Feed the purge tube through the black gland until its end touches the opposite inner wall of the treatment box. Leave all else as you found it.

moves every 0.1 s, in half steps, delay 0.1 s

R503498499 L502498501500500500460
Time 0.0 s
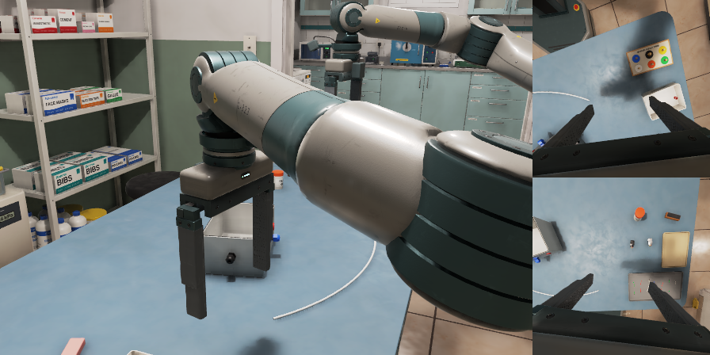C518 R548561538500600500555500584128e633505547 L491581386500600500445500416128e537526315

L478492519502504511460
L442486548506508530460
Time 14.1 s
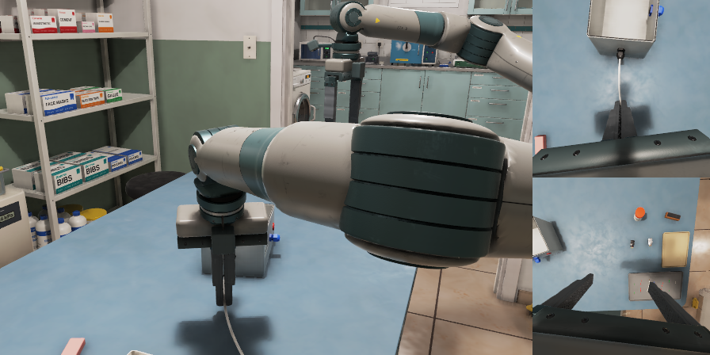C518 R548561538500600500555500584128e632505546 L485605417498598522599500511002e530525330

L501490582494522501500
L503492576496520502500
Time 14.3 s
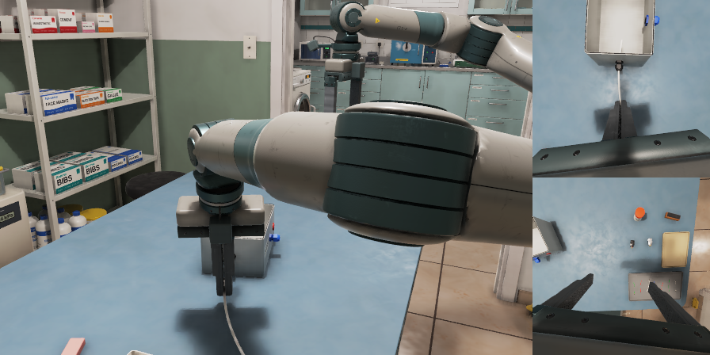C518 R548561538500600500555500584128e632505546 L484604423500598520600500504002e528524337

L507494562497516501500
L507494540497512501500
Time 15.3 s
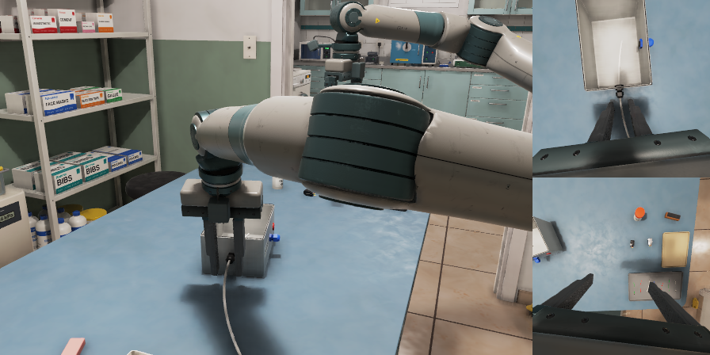C518 R548561538500600500555500584128e633505547 L484603436502598517600500492034e525523350

L503496488502496501500
L500498467502492501500e506500468
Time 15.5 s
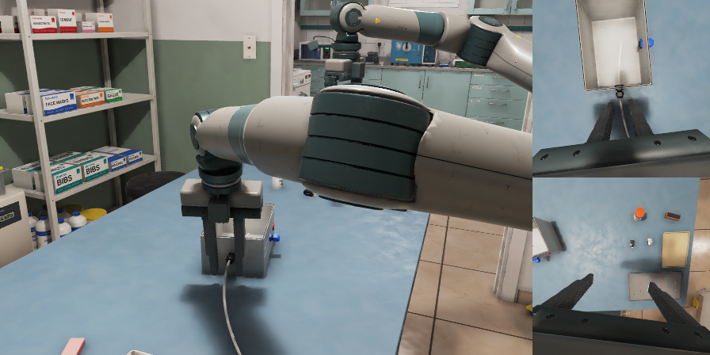C518 R548561538500600500555500584128e633505547 L484603436502598517600500492034e525523351

L500500435504482501500e512502438
L499506406507474500500e520508408
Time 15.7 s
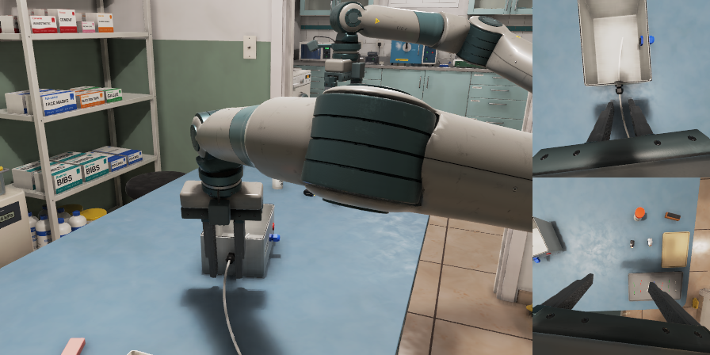C518 R548561538500600500555500584128e632505546 L484603433501598518600500496034e525523348

L504506395507472500500
L508508405507474500500
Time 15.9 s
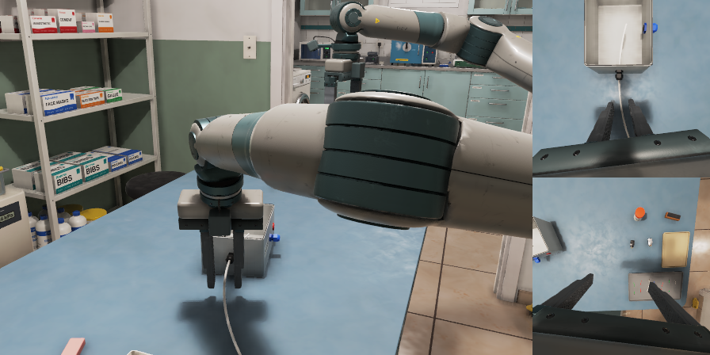C518 R548561538500600500555500584128e632505546 L484604424499598521600500504034e527523340

L508504433504482501500
L506502466
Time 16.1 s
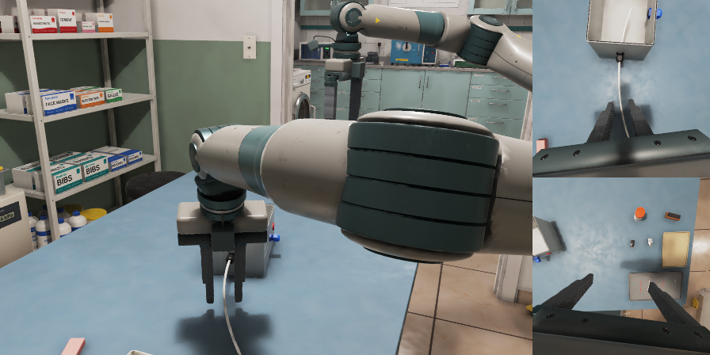C518 R548561538500600500555500584128e632505547 L485605415497597523599500512034e530525330

hold
hold
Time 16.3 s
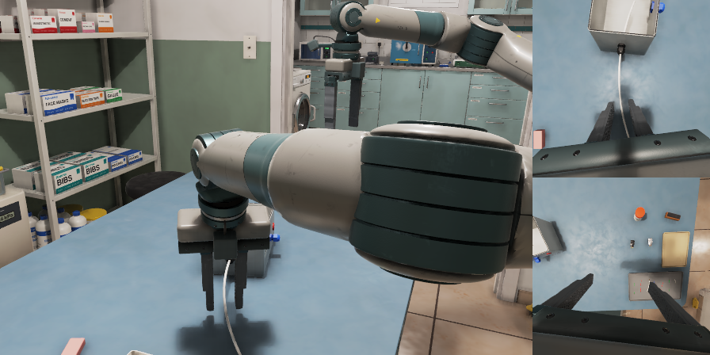C518 R548561538500600500555500584128e632505547 L485605413496597523599500514034e532526325

hold
hold
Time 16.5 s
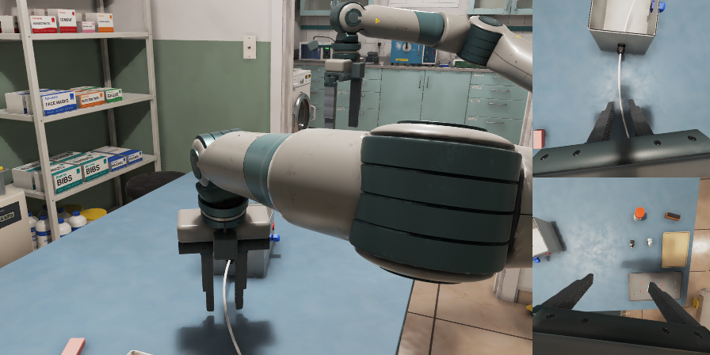C518 R548561538500600500555500584128e632505547 L485605413496597523599500514034e532526325

L502498501500500500466
hold
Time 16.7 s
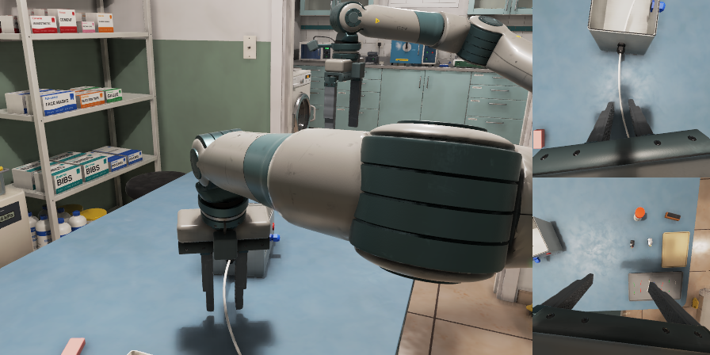C518 R548561538500600500555500584128e632505547 L485605413497597523599500514034e532526325

L502498501
hold
